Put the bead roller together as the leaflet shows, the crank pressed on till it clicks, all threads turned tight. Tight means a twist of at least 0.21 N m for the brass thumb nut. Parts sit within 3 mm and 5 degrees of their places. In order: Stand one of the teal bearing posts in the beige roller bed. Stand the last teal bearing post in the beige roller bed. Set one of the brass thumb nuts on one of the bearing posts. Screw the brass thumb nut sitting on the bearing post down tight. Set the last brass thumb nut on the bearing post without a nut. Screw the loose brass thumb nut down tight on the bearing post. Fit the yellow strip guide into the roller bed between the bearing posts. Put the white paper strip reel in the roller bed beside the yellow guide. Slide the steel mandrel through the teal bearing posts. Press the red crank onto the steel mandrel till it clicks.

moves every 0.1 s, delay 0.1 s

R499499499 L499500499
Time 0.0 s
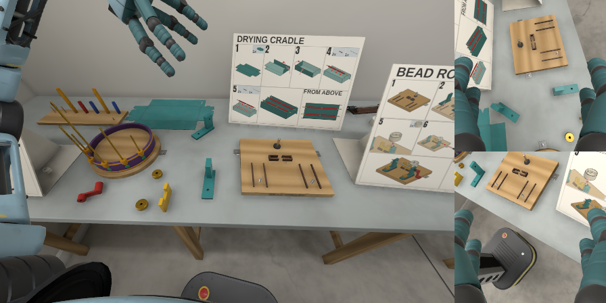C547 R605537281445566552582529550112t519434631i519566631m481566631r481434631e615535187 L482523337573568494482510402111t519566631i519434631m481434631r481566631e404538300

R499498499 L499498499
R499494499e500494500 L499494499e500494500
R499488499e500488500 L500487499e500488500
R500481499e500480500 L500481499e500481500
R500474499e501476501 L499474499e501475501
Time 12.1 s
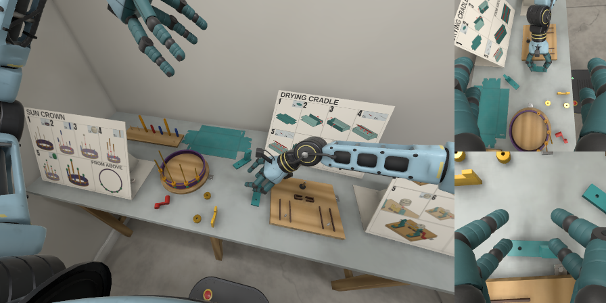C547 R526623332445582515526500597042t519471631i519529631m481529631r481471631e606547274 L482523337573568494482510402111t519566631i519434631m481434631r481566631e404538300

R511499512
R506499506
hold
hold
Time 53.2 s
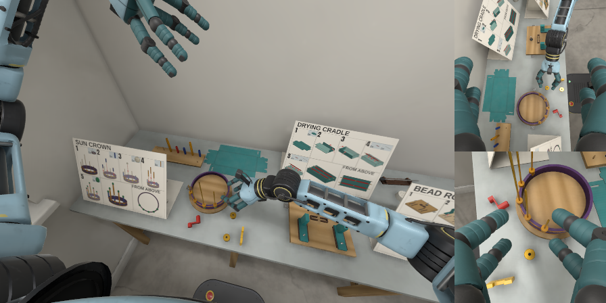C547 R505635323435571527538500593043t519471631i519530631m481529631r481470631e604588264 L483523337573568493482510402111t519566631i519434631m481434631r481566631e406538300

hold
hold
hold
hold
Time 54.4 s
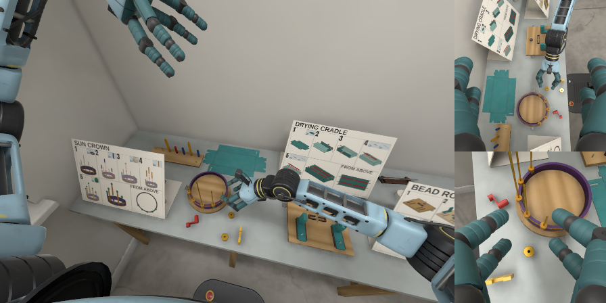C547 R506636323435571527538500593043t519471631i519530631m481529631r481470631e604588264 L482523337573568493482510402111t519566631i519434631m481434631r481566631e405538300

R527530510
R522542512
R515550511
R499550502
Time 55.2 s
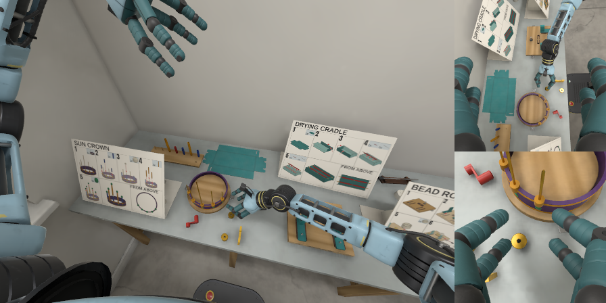C547 R507662324434571526537500593043t519471631i519530631m481529631r481470631e597597262 L482523337573568494482510402111t519566631i519434631m481434631r481566631e404538300

R488523491
R496516495
R499509497
hold
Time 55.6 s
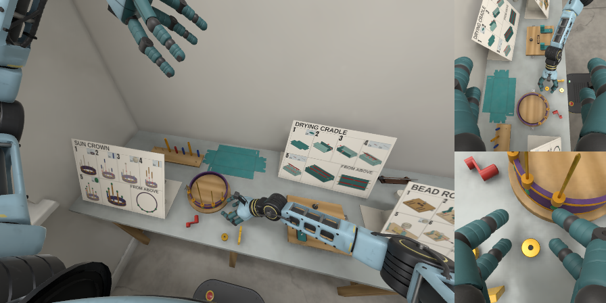C547 R504668322434571527538500593043t519471631i519530631m481529631r481470631e594599261 L482523337573568493482510402111t519566631i519434631m481434631r481566631e404538300

hold
hold
R500504499
R500508500
R500512500
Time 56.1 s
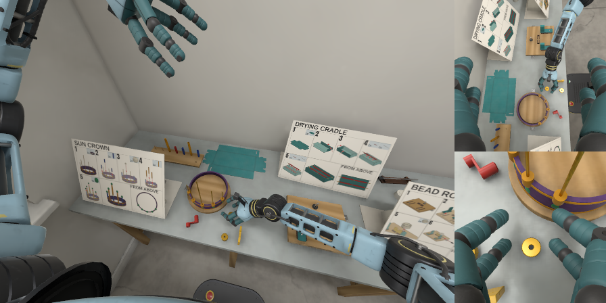C547 R504669322435571527538500593043t519471631i519530631m481529631r481470631e593600261 L482523337573568494482510402111t519566631i519434631m481434631r481566631e404538300

R501513500
R501513499
R501512499
R500510499
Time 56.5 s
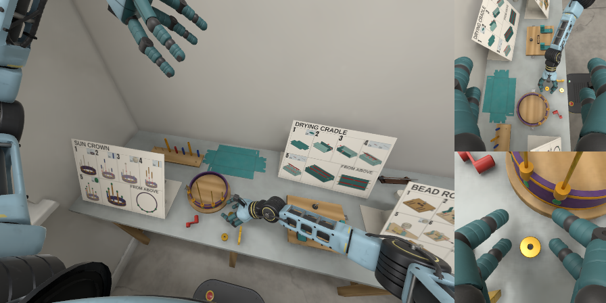C547 R504673322434571527538500593043t519471631i519530631m481529631r481470631e591601261 L482523337573568494482510402111t519566631i519434631m481434631r481566631e404538300

R500508499
R501505499
R501503499
hold
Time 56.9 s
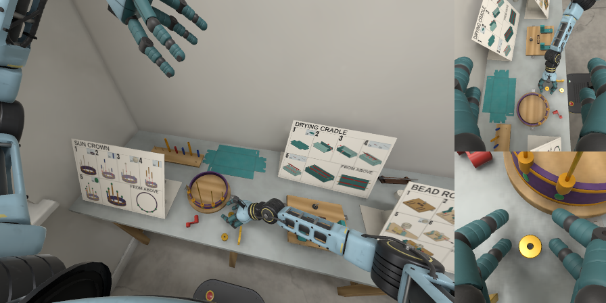C547 R504676322434571527538500593043t519471631i519530631m481529631r481470631e590602261 L482523337573568494482510402111t519566631i519434631m481434631r481566631e404538300

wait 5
R501499498
hold
hold
hold
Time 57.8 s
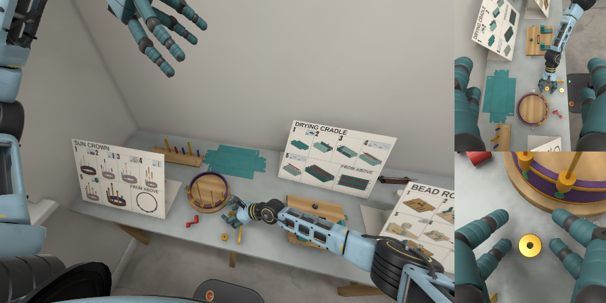C547 R504676322435571527538500593043t519471631i519530631m481529631r481470631e590602261 L482523337573568493482510402111t519566631i519434631m481434631r481566631e404538300

Rm500492500r500507500
R500499499m500493502r500507502
Rm500493502r500507502
Rm500492501r500508501
Rm500490499r500510499
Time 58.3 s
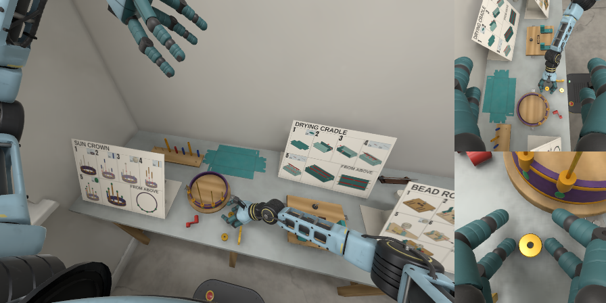C547 R504676322435571527538500593043t519471631i519530631m481523633r481477633e590602261 L482523337573568494482510402111t519566631i519434631m481434631r481566631e404538300

Rm500489499r500511499
Rm500489498r500511498
Rm500489498r500512498
Rr500512497
Rm500489497
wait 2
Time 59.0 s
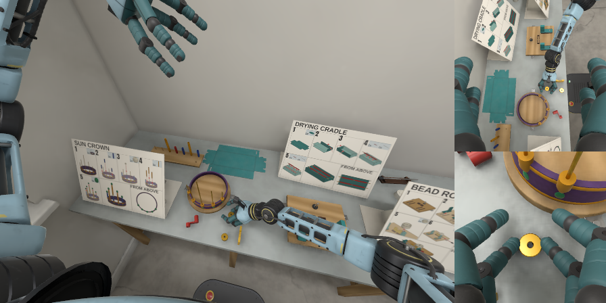C547 R504676322435571527538500593043t519471631i519530631m481519634r481481634e590602261 L482523337573568494482510402111t519566631i519434631m481434631r481566631e404538300

Re498503498
Re496509491
Re494515485
Re491518481
Re491515484
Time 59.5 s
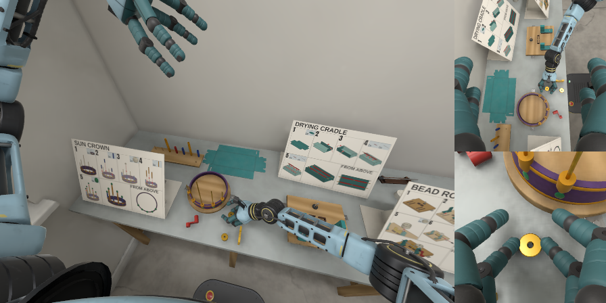C547 R504676322435571526538500593043t519471631i519530631m481519634r481481634e589604259 L482523337573568493482510402111t519566631i519434631m481434631r481566631e404538300

hold
hold
hold
hold
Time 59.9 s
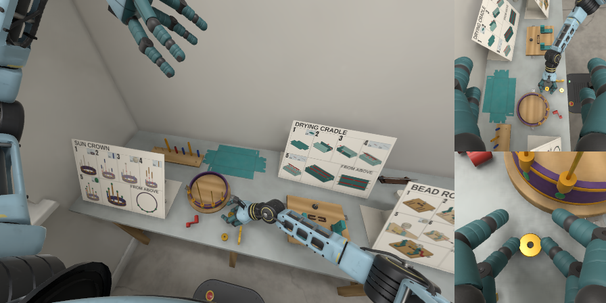C547 R504676322435571527538500593043t519471631i519530631m481519634r481481634e587608255 L482523337573568493482510402111t519566631i519434631m481434631r481566631e404538300

R501498499
R501488499
R504477498500501500500
R515467492500505500500
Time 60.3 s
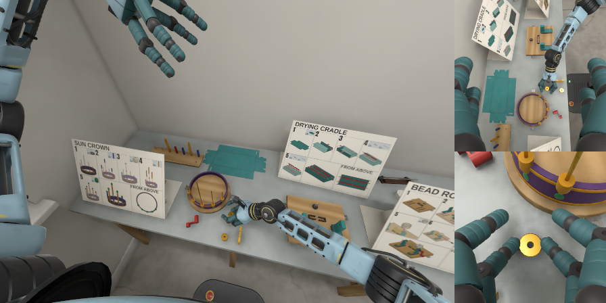C547 R504673322435571527538500593043t519471631i519530631m481519634r481481634e589607255 L482523337573568493482510402111t519566631i519434631m481434631r481566631e404538300

R529464485500510500500
R543465478500515501500
R552469475500519501500
R558475475500521501500
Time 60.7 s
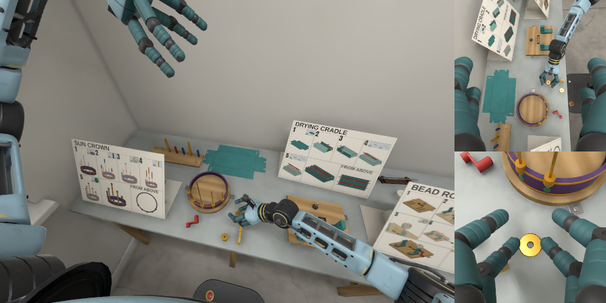C547 R516662317439571536551500586043t519471631i519530631m481519634r481481634e602604245 L482523337573568493482510402111t519566631i519434631m481434631r481566631e404538300

R561481477500522500500
R562487479500523500500
R562491482500524500500
R561493484501525500500
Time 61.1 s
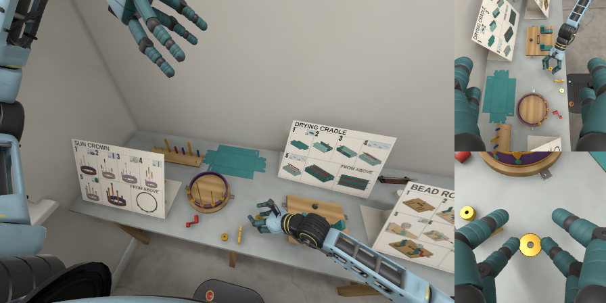C547 R536657311450571550571500571043t519471631i519530631m481519634r481481634e613597229 L482523337573568493482510402111t519566631i519434631m481434631r481566631e404538300

R560495485501525500500
R559497486501525500500
R559498487500525500500e507484461
R558499488500525500500e500490459
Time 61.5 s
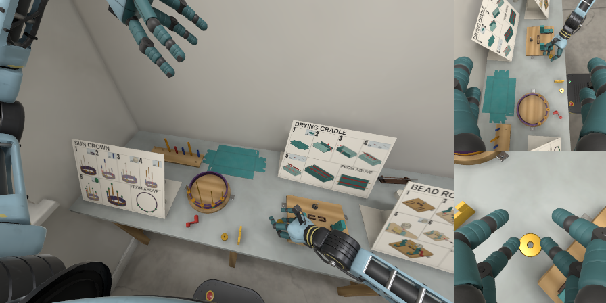C547 R555656307465570562587500549042t519471631i519530631m481519634r481481634e618591216 L482523337573568493482510402111t519566631i519434631m481434631r481566631e404538300

R558500489500525500500e492497456
R560501489500525499500e484503454
R562501488500525499500e478507454
R565502487500526498500e475508456
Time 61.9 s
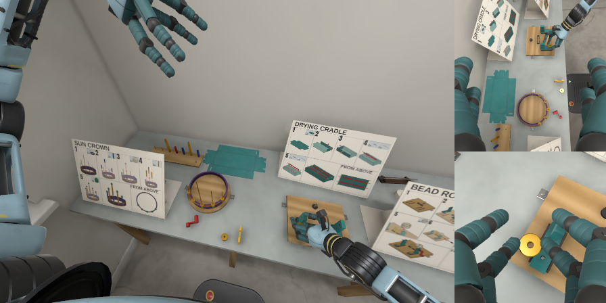C547 R574655305482570569597501524042t519471631i519530631m481519634r481481634e615590202 L482523337573568493482510402111t519566631i519434631m481434631r481566631e404538300

R567502486500526498500e470512459
R569503485500525499500e465516463
R568505484500523499500e461520468
R563509482500521499500e460521475
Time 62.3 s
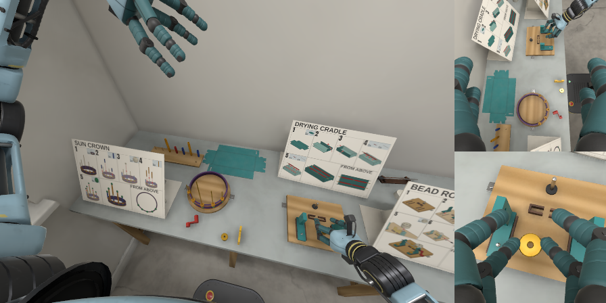C547 R596656301501571571600501498042t519471631i519530631m481519634r481481634e606593190 L482523337573568493482510402111t519566631i519434631m481434631r481566631e404538300

R553514482500518499500e462522482
R537521485500514499500e467521491
R521525490500509499500
R509520494
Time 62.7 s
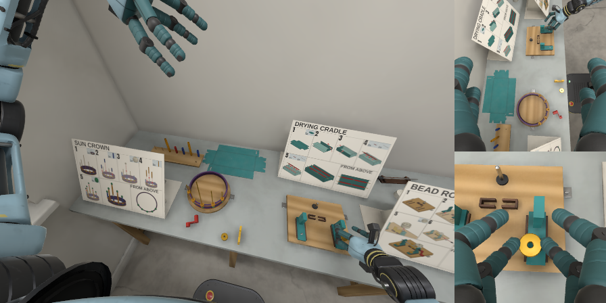C547 R610661297513570570598500482042t519471631i519530631m481519634r481481634e596599186 L482523337573568494482510402111t519566631i519434631m481434631r481566631e404538301

R503511497499503499500
hold
hold
hold
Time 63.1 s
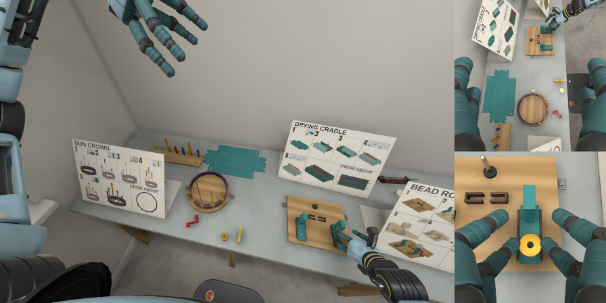C547 R611664296515571569598499479042t519471631i519530631m481519634r481481634e594601186 L482523337573568493482510402111t519566631i519434631m481434631r481566631e404538300

hold
R500503499
R499505499e494505501
R499507499e491507501
R499506499e490507501
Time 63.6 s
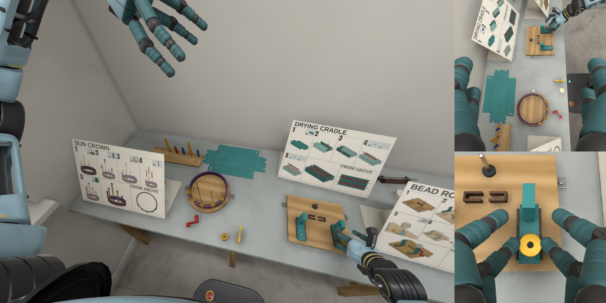C547 R611665296515571569598499479042t519471631i519530631m481519634r481481634e592602186 L482523337573568494482510402111t519566631i519434631m481434631r481566631e404538300

R499505499e493505501
R500505499e496504501
R500505499e498503501
R500504499e499502501
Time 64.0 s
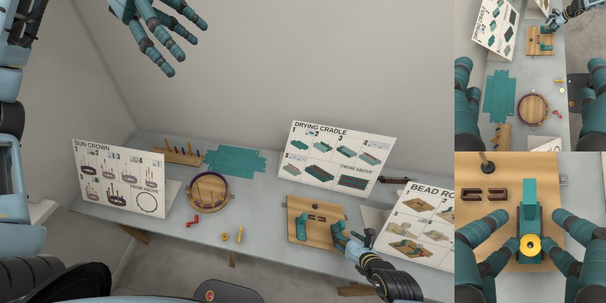C547 R611667296515571569598499479042t519471631i519530631m481519634r481481634e591603187 L482523337573568494482510402111t519566631i519434631m481434631r481566631e404538300

R500503499e499501501
Re500500501
hold
hold
